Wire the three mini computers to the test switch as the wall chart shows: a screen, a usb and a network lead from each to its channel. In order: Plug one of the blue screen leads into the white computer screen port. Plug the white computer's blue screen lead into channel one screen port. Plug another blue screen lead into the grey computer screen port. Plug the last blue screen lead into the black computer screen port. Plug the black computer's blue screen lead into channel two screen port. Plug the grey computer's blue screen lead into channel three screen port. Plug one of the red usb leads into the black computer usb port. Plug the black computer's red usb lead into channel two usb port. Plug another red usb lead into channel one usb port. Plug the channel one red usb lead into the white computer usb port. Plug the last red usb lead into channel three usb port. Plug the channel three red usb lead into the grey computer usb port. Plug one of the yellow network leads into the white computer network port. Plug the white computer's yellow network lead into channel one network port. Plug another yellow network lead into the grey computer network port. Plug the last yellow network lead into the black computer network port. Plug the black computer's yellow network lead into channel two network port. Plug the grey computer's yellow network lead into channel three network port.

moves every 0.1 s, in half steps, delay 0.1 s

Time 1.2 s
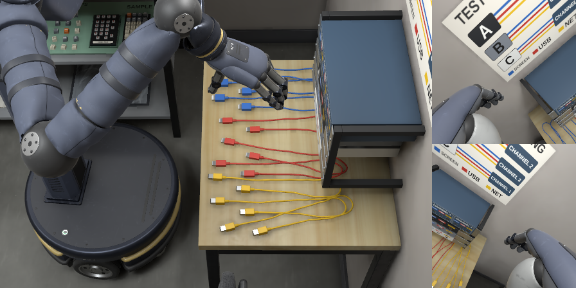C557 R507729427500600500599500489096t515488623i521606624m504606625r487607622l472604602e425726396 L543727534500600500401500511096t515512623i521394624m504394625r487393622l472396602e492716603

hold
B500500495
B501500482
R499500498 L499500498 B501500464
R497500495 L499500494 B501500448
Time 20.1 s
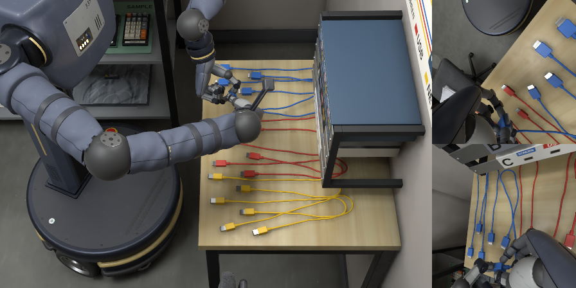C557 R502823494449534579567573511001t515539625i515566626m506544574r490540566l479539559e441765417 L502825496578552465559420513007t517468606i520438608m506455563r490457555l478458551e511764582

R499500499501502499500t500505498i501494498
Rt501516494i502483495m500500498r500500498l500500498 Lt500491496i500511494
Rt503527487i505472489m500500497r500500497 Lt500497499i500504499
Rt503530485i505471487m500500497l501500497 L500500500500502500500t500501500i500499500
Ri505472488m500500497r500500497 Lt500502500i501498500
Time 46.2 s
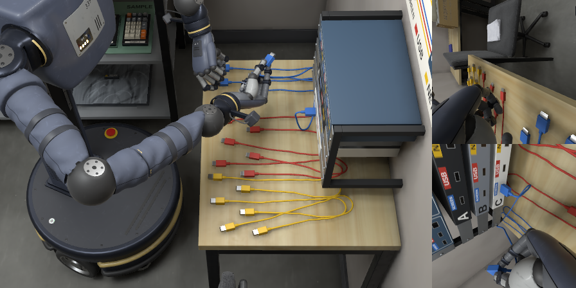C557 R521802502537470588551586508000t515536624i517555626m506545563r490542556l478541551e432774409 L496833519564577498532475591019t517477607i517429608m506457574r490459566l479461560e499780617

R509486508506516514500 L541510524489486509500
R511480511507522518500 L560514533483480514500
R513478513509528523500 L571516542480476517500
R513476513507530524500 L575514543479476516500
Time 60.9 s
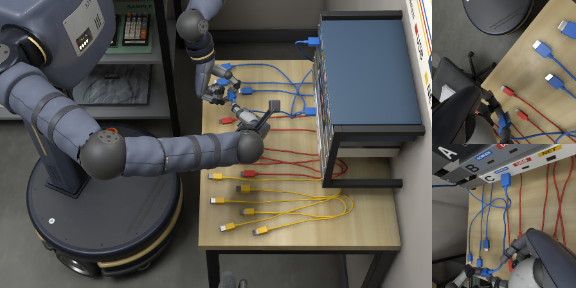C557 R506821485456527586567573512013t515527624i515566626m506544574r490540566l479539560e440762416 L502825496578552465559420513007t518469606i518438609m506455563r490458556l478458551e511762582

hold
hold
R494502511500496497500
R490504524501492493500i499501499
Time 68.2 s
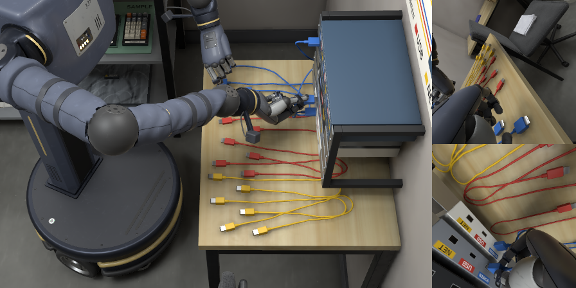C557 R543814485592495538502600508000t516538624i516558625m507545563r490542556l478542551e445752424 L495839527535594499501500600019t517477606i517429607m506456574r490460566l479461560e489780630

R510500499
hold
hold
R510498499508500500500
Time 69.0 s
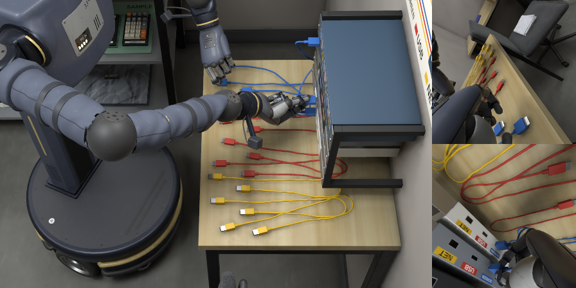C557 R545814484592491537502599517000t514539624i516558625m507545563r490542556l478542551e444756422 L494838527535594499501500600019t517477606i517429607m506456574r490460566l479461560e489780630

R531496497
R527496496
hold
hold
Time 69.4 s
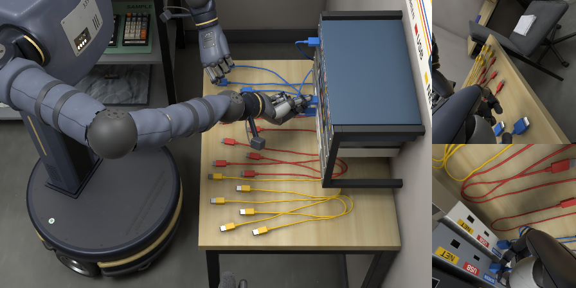C557 R546814484592491538502598517000t513539624i516558625m507546563r490542556l478542551e445756423 L494838527535594499501500600019t517477606i517429607m506456574r490460566l479461560e489780630

R517496497 L506516500500504503500
R507496499 L506528500500506503500
R503498500 L506538497500506503500
R497496500t505532484r500501500 L501540496500506503500
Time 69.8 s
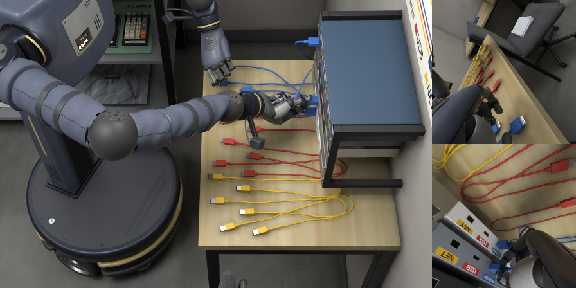C557 R545814484592491537502599517000t514539624i516558625m507546563r490542556l478542551e444756422 L495843527533594498505500600019t517477606i517429607m506456574r490460566l479461560e489781629

R497496500t503521490i504478489m500500502r500500502l500499501 L500532497
R499498501t502499498i501499498m500498507r500499506l501499503 L500522500500502500500t500496500i500504500
R499498501500502500500t501482501i499515500m500499507l501498507 L499516496t500498500i500502500
Rt500479501i498518500m500500507r500498507l501498506 L499512490t500494498i501506498m500500498r500500498l500500498
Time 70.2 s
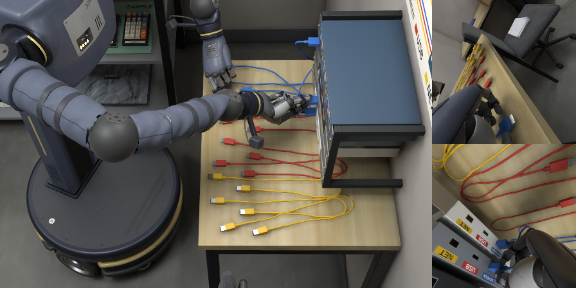C557 R545813485593491536503599517008t516531624i516565625m507544569r490541561l479540556e444756422 L495849526533594498507500600016t516475606i517432607m506456574r490460566l479461560e490784628

Rt499479501i497518500m499501506r500499505 L499508496t502489496i502509496m500500497r500500497
R497502497t500491500i499507500m499500508r500499503l500499503 L501508504t502489496i502510496m500500497r500500497l501500497
R486502494497494497500t500498500r500500502 Lt502491497i501508497m500500497r500500497l501500497
R470502488494488494500i500498500m500499505 Lt501493498i501507498m500500497r500500497
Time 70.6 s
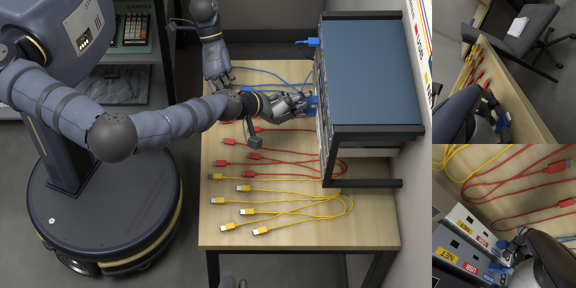C557 R543813484592491539503599515028t515517624i515577625m506544577r490540566l478539560e443756420 L495850526533594498507500600007t517468604i518436605m506456570r490460563l479461556e490784628

R457504481493482487500i500498500m500500501 L500502503500500497500t501492497i501508497m500500497r500500497l500500498
R453506479493478482500t500506500i500496500m500500498 Lt501492497m500500497r500500497l500500498
R457506483494478477500i500490500m500500497 L500502500t501490496i502511496m500500497l500500498
R466504489496480473500i500496500 Lt501489496i502512496m500500497r500499497l500499498
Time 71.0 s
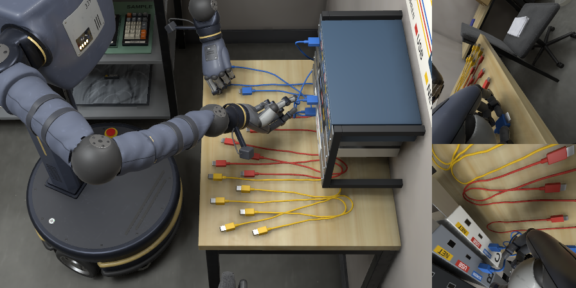C557 R534814481584483551513598512022t515521625i515573625m506543576r490540566l478539560e434764410 L495850526534594498507500600007t517468605i518436606m506456567r490460560l479460554e490784628

R473504493497480469500t500504500i500495500m500500499
R479504493500480466500t500504500i500497500 L500500500501500499500m500499497l500499498
R482504493500482469500t500507498i501491498m500500499r500500499l501500499 L500486500504504496500r500499498
R482504493497482472500t500502500i500498500r501500500l501500500 L501468499507510493500e511478494
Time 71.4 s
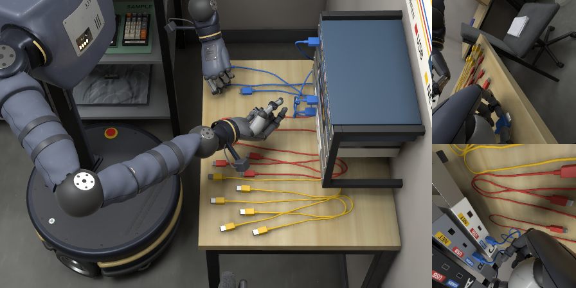C557 R528814480568464564535592514011t515528624i516565624m506543574r490540566l479539559e423784404 L495847525536593499509498600007t517468606i518437607m506455563r490459557l478459552e490784628

R480500494496480473500t500509498i501492498m500500499r500500499l500500499 L501460493511518491500
R479500493494480477500t499499501i499502501m500500501r500500501l500500501 L503462486514522489500r499498499l500499499
R479500493490478482500t500506499i500494499m500500499r500500499l500501499 L503472477515526487500
R480498494487478485500t500496501i499504501m500500501r500500501l500500501 L504480473518528484500
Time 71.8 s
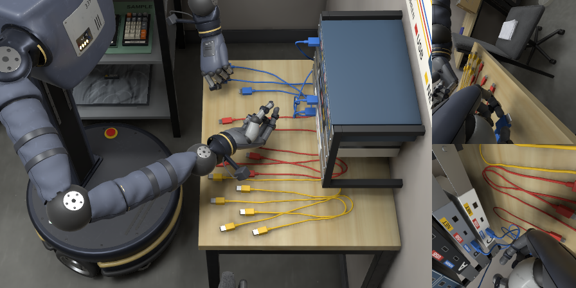C557 R523814479553459574546587515008t515530624i515564625m506543574r490540566l479539560e417793404 L495841523543590501523488597007t517468606i518437607m506455563r490458556l478458551e495780623

R480498495484478490500 L504486473518530484500
R480496495482478493500 L505486474518530484500
R480496495477476497500 L505484474518530484500
R479496496475476500500t500499500e514436491 L504486473520530483500
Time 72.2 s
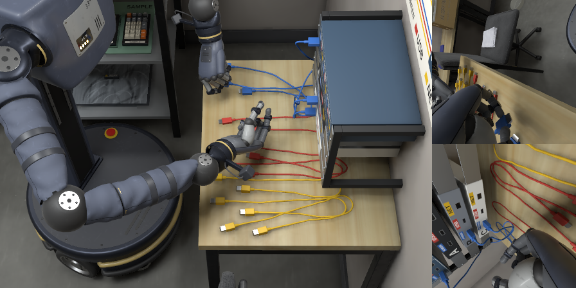C557 R518814478537467587549587512012t515528624i515566625m506543575r490540567l478539560e417787402 L497837517554584502541472587007t517468606i518437607m506455563r490457556l478458551e502777612

R479494496473476502500e517426494 L503486475520530483500
R482494496472476503500e514428497 L504486476518528484500
R484496499473476502500 L505484474518528484500
R484500502475476500500 L505486474518530484500
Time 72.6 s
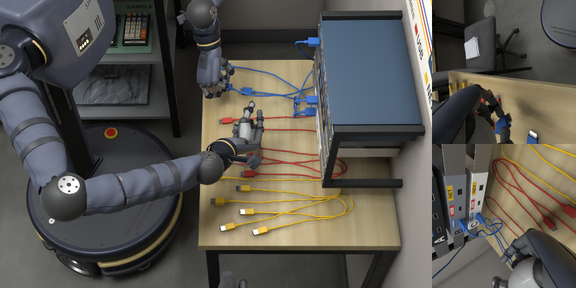C557 R514814478521486597546589502012t515527624i515566625m506543575r490540567l478539560e421773401 L498834512564577501554454571007t517468606i518437607m506455563r490457556l478458551e507773600

R486502503477474497500 L505486474518530484500e515470445
R489504506479472493500 L504486476518530484500
R493506510483470489500 L505484474518530484500
R493510513484468487500 L505486474518528484500
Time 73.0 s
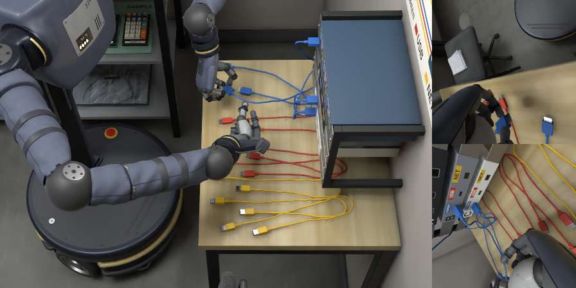C557 R510815479501501600551586499012t515527624i515566625m506543575r490540567l478539560e425769404 L500831506572569495562439550007t517468606i518437607m506455563r490457556l478458551e510767589

R496510513486468486500 L505486474518528484500
R496510516484468485500 L505486474518530484500
R496512516486468486500 L504486476518530484500
R494510514487468485500 L505486477518528484500
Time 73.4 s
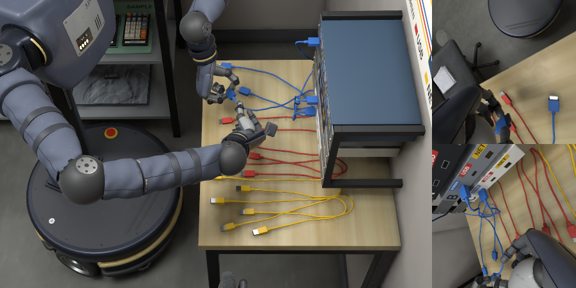C557 R508818482478513597559580503012t515527624i515566625m506543575r490540567l478539560e431770408 L501828500578561488562426527007t517468606i518437607m506455563r490457556l478458551e511763579

R494510514487470485500 L504488482515524487500
R496510516487470485500 L503492486510516490500
R496508513489476489500 L501496493504508496500
R496506510491482492500
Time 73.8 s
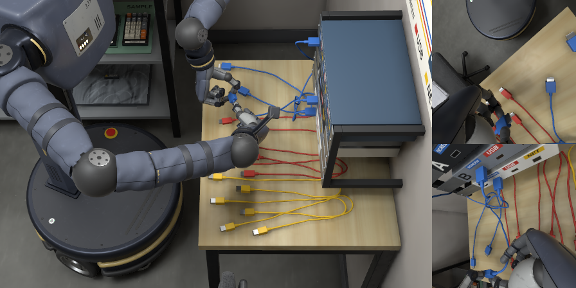C557 R507821484460525588566574509012t515527624i515566625m506543575r490540567l478539560e436770412 L502826497581557483559420513007t517468606i518437607m506455563r490457556l478458551e511760573

hold
hold
R500500500500500500500
hold
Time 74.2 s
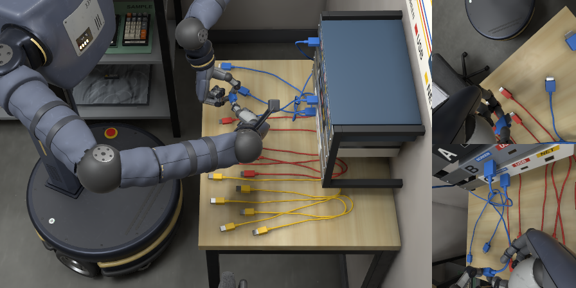C557 R506821485457527586567573511012t515527624i515566625m506543575r490540567l478539560e437770413 L502826497580557482559420513007t517468606i518437607m506455563r490457556l478458551e511760574

R500500503
R494502511494500500500e506484503
R489506523490498501500
R483508531490498501500 Lt500489495i503512494
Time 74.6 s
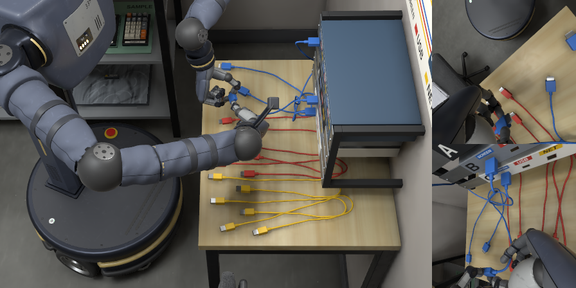C557 R505822488456531584567574508012t515527624i515566625m506543575r490540567l478539560e438767414 L502826497580557482559420513007t517468606i518437607m506455563r490457556l478458551e511760574

R483510534493500501500t500504500i500497500
R485510530496500501500t500505500i500496500
R487508521
R493504513t500504500i500496500
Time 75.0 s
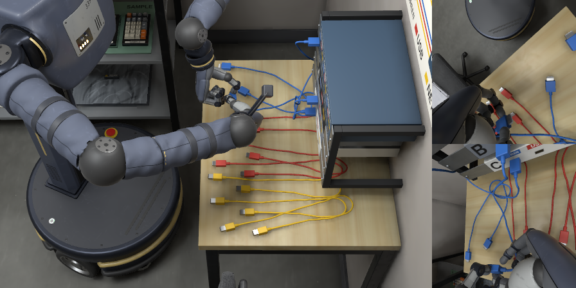C557 R502824493456533583566575506007t515531624i515563625m506543575r490540567l478539560e439766415 L502826497580557482559420513007t516468606i520438607m506455563r490457556l478458551e511760574

Rt500504500i500496500
R499500501500502500500i501496500
Rt500504500i500499500
Rt500504500i500501500
